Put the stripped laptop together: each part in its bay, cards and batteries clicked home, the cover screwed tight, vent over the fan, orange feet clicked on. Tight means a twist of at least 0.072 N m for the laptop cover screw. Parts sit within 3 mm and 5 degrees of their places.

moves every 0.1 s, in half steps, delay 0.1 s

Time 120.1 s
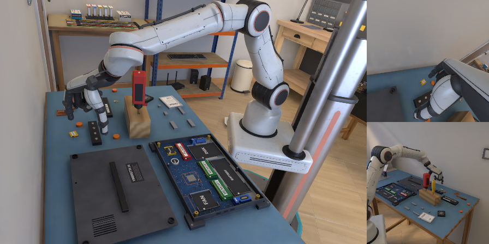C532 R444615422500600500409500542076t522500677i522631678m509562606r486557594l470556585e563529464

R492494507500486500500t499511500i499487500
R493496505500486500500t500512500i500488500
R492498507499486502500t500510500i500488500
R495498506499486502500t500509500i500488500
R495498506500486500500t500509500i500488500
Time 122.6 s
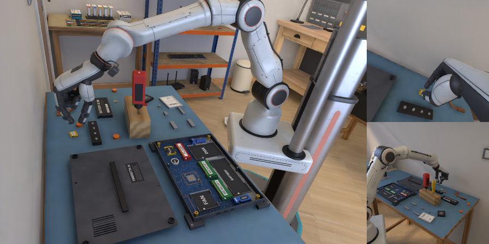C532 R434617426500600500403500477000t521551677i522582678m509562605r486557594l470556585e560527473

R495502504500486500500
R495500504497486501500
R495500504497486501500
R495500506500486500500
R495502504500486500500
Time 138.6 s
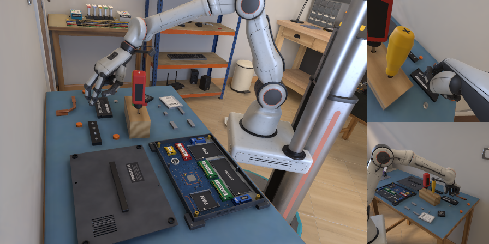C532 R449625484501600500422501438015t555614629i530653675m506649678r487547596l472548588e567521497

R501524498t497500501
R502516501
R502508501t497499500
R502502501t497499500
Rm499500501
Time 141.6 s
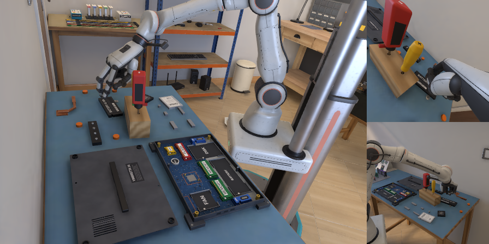C532 R460617488500600500422500438016t549613633i531651676m505650678r487547596l472548588e578516497

Rt481394543i503498501m503500500r500504500l500504498
Rt475400524i502498501r499508499l499505496
Rt479427502m502500500r499505500l499504497
Rt489465495l500502500
Rr500502500l500502500
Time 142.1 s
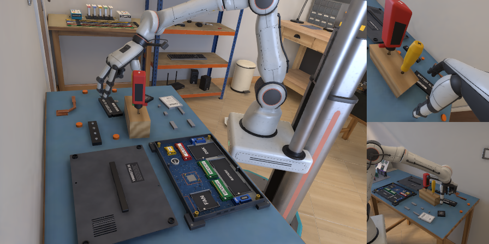C532 R460617488500600500422500438135t523493678i534649677m509650678r486554595l471553584e578516497

Rl500502500
R502496501t500508501i500495501m500494500r500503498
R502492501t500515501i500489501m500488500l500501500
R500490500t500515501i500488501m500488500
R500490500t499511500i500489500m500488500
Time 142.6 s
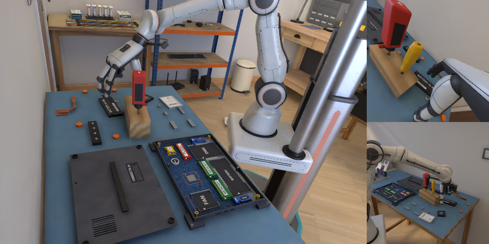C532 R460616488500600500422500438123t522496677i533640678m509641678r486557594l470555584e578516497

R499492497t499511500i500489500m500488500
R497492496t500512500i500490500m500488500
R495492497500502500500t500512500i500489500m500488500
R493492496t500511500i500489500m500488500
R491494495500504500500t500509500i500489500m500488500
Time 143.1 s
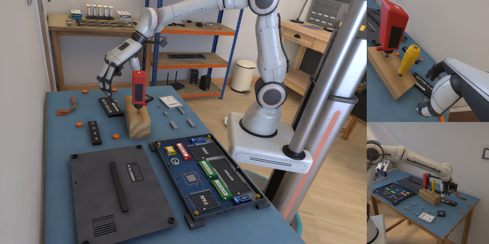C532 R459615487500600500421500438088t521514677i533623678m509623678r486557594l470556584e578516497

R489496495500504500500t500509500i500489500m500488500
R490498493502506501500t500509500i500489500m500488500
R490498493500506500500t500509500i500488500m500488500
R490498493499506502500t500509500i500487500m500489500
R489500495499506502500t500509500i500494500m500495500
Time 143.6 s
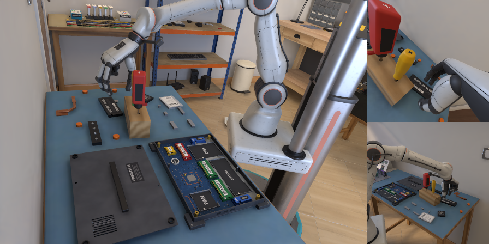C532 R455614485501600500418500442055t521527677i533605678m509604678r486557594l470556584e576517496

R491500495500506500500t500503500i500495500m500496500
R491502495500506500500t500504500
R491502495501506503500t500504499i500495499m500496499
R492502494501506503500t500502500i500499500m500499500
R492502494500506500500
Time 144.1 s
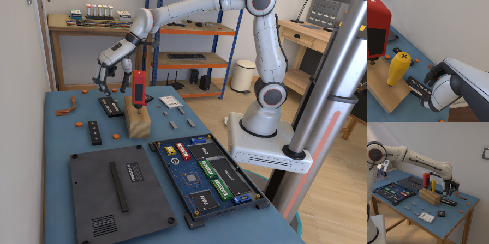C532 R452615484500600500415500447040t521536676i533597678m509597678r486557594l470556584e575517495

R491504495500506500500
R493506496500506500500m500501500
R493504496
R493504496499504502500
R496504495499504502500
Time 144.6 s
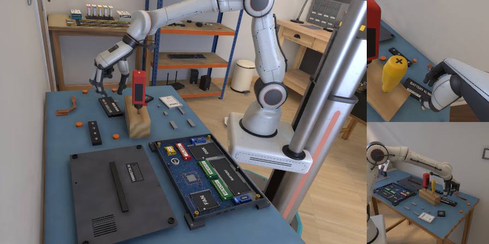C532 R449617482500600500413500451041t521535677i533597678m509598678r486557594l470556584e573518495

R496504495500504500500
R495504497
R496504498
R498504499
R498506499
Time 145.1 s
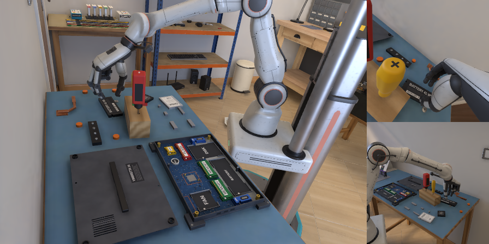C532 R448618481501600500412500453042t521535677i533597678m509598678r486557594l470556584e572519494

R500506500
R500504500
R500504500
hold
hold
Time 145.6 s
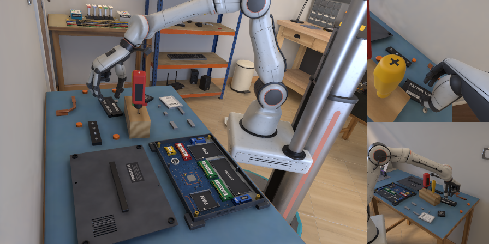C532 R447620481501600500412500453042t521535677i533597678m509598678r486557594l470556584e570519494

hold
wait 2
R504516502502502501500
R503532504
R504536502499502502500
R504526502
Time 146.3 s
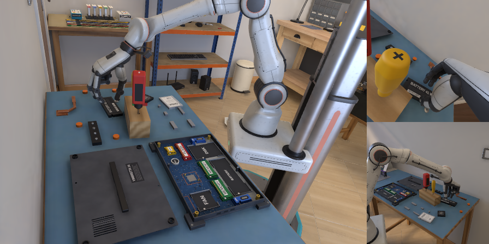C532 R447624481500600501411501454042t521535677i533597678m509598678r486557594l470556584e570520494

R504520502
R502514501
R502508501
hold
hold
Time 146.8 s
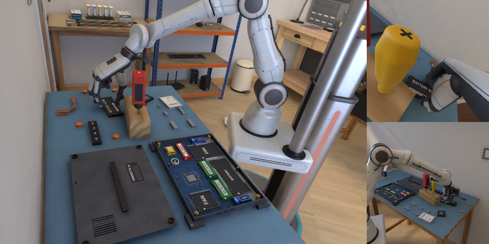C532 R447628482500600500411500454041t521535677i533597678m509598678r486557594l470556584e568520494

Rt500505500i500494500m500495500
hold
Ri500498500m500495500
Rt500507499m500494499
Rm500493499
hold
Rm500493499
Rt500506500m500493499
Rm500492499
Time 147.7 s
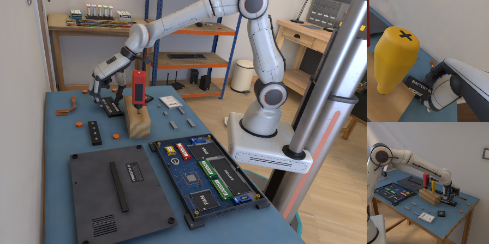C532 R447628481499600500411499454036t521538677i533595679m509595679r486557594l470556584e568520494

Rt500506500
Rt500504499m500492498
Rt500508498i500496499m499494498
Rt501518495i499491498m499490496r499500497l500500497
Rt502528492i499487496m499485494r500500496
Rt503532490i499488496m499483493r500500496l501501496
Rr500500496l501501496
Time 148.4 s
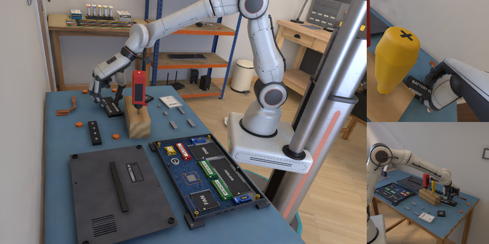C532 R447628481499600500411499454033t521538677i533590678m509595679r486557591l470556582e569520494

Rr500500496
Ri498489497r500500496l501501497
Rr500501496l500501497
R504508500
R504506502r499501496l500501497
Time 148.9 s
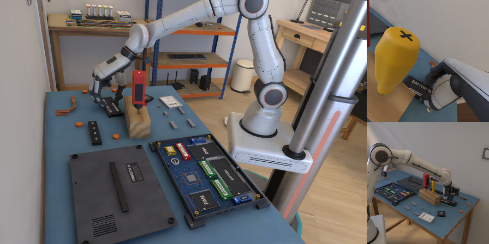C532 R447628481499600500411499455033t521538677i533590678m509595679r486557585l470557577e569520494

R504498502
R504488502r499501497l500501497
R502474487
R500464464r500502498l500501498
R501462437
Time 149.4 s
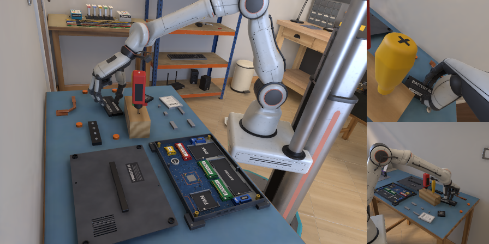C532 R447626481499600500411499455033t521539677i533590678m509595679r486558581l469559573e569520494

R502464413
R506466400500502500500r499502499
R512468394
R516470394500502500500
R521470394
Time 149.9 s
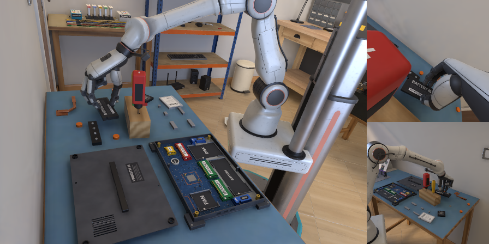C532 R448617458500600500410500455033t521539677i533590678m509595679r485561579l469560572e573518488

R528472397
R536472399497502501500
R546472402
R553472406498502499500
R561472412498502499500
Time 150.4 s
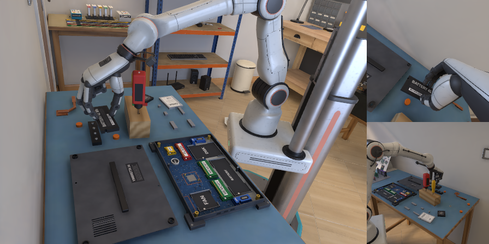C532 R456610429500600500410500457033t521539677i533590678m509595679r485561579l469560572e578517481

R568474416498502499500
R576476422500502500500
R584480428500502500500
R589482436498502499500
R593482442498502499500
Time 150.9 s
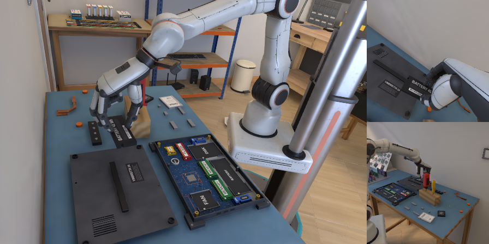C532 R474605407499600501409499459033t521539677i533590678m509595679r485561579l469560572e588514478

R599488447499502497500
R604494455499502497500
R603500465499502497500
R608504474499502497500
R608510481499502497500
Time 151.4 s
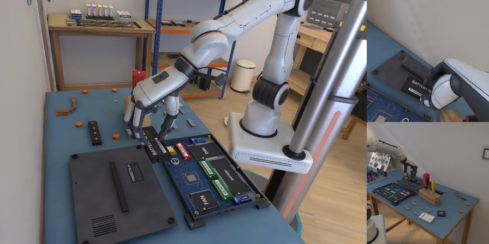C532 R500602393499600500408499461033t521539677i533590678m509595679r485561579l469560572e600511482

R611518490501502498500
R609524498501502498500
R608528504
R605534509500502496500
R603540515
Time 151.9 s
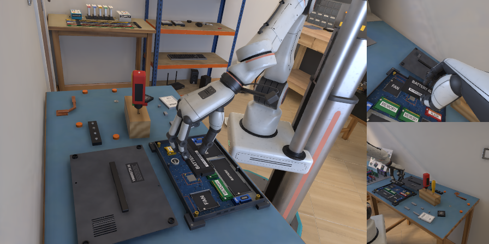C532 R530608390498600500407498463033t521539677i533590678m509595679r485561579l469560572e609510492

R598544519
R587544520502502496500
R571544519
R550542517
R529532513
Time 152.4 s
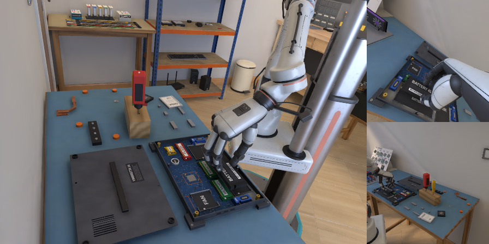C532 R554619393498600499406498465033t521539677i533590678m509595679r485561579l469560572e612511500

R512516506
hold
hold
hold
R498502504
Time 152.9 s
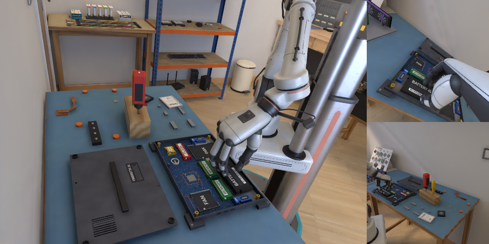C532 R558623395499600500406499465033t521539677i533590678m509595679r485561579l469560572e611511500

R498506504500502500500
R498506504500504500500
R499504502
hold
R501504503
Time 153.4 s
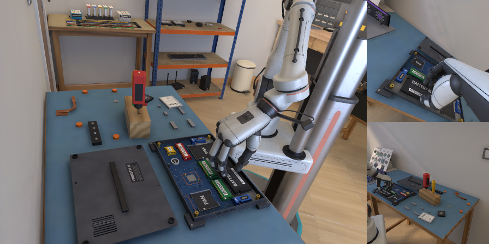C532 R558624395499600500406499467033t520538677i533590678m509595679r485561579l469560572e611511499

R501506503
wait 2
R499512502
R499516502501498498500
R501524503501500498500
R500532504501502498500
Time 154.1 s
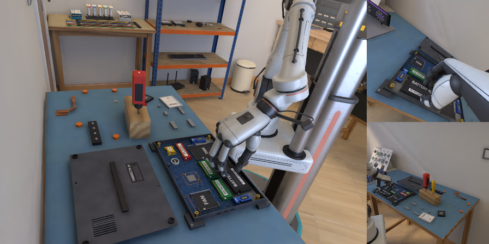C532 R558625395499600500406499466033t520538677i533589677m509594679r485561579l469560572e611511498

R500542504
R500548504
R502550505
R502546505
R504526506500498500500
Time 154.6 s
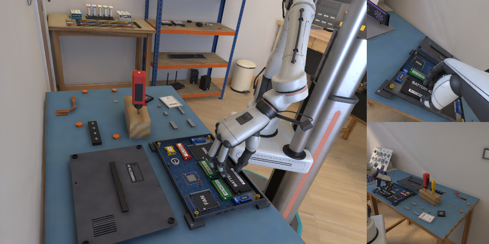C532 R557625395500600500405500468033t519537677i532588677m509594678r485561579l469560572e611510497

R504506506
R502498505
R501492503
R501492503
hold
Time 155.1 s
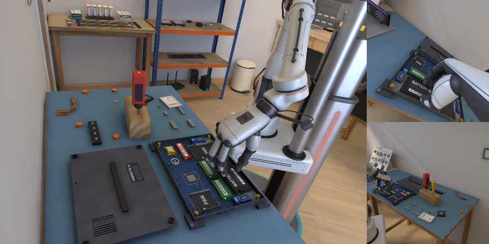C532 R558625395500600500406500467033t520538677i533590678m509595679r485561579l469560572e611511499

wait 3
R500498500t504530491i499490497m499483494l500500501
R500500500t503520494i500495498m499489496r500499502l501499502
Rt502506498i500503500m500498498r501495507l502497508
R501500503500500500500t501497499i501508500m500503499r500498509l501497507
R501498503i501509501r500498507
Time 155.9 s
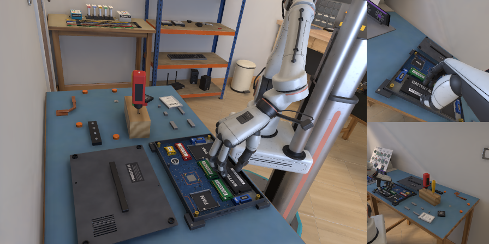C532 R558625395500600500406500467033t520538677i533590677m509595679r486559582l469558575e611511499

R499492502t501496500i501506501m500503500r500500504l500499502
R499486502m500501500r500500503l500500502
R497478505t500499501r500500503l501500502
R486474522500502500500r500500503l501500502
R472474542500506500500t500501500r500500503l501500502
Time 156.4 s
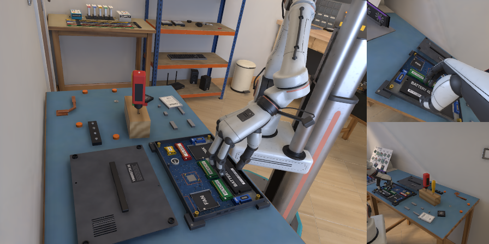C532 R558622395500600500406500467043t521534676i534598678m509598678r486557591l469556581e612511500

R456482563500510500500l500500502
R446488578500514500500l500500502
R441492589502518501500
R437496591502520501500l501499501
R435498592502520501500
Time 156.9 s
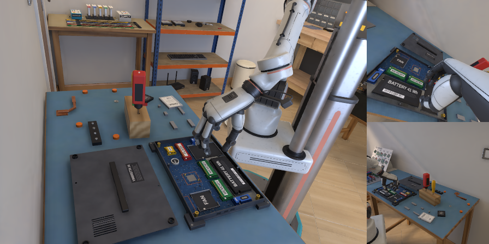C532 R546617412501600500403500477042t521535677i534598678m509598678r486557593l469556584e619513511

R436498593502522501500
R436498593503524504500
R436498593503526504500
R436498593504526502500
R435498595504526502500
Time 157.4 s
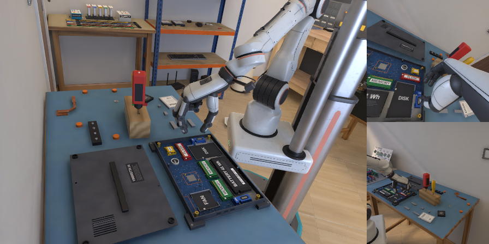C532 R529617437501600499400501497042t521535677i534598678m509598678r486557594l470555585e629515512

R435498592503526504500
R435498592503528504500
R437498591504526502500
R437498591504526502500
R435498592504526502500
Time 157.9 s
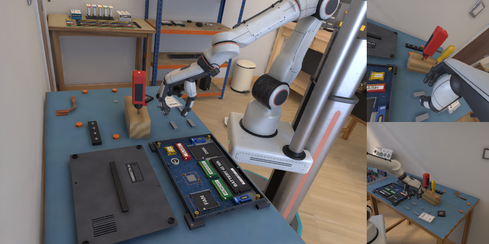C532 R512617461501600499402501521042t521535677i534598678m509598678r486557594l470555585e631514503

R437498591504524502500
R437498591503524504500
R437498591503524504500
R435500592504522502500
R437502591504520502500
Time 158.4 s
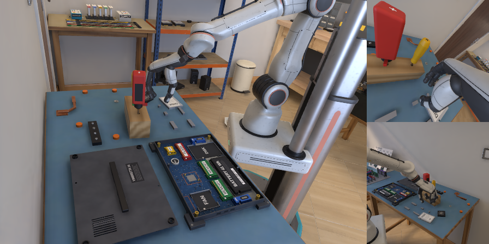C532 R495616486501600499409502542042t521535677i534598678m509598678r486557594l470555585e621511494

R440506586504518502500
R447510576504514502500
R459518558503510504500
R474522538
R487516520
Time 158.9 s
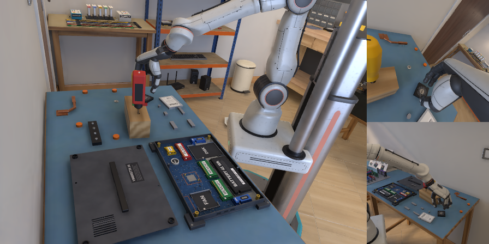C532 R481619507501600499416502554042t521535677i534598678m509598678r486557594l470555585e605510492

hold
hold
hold
hold
R500516500
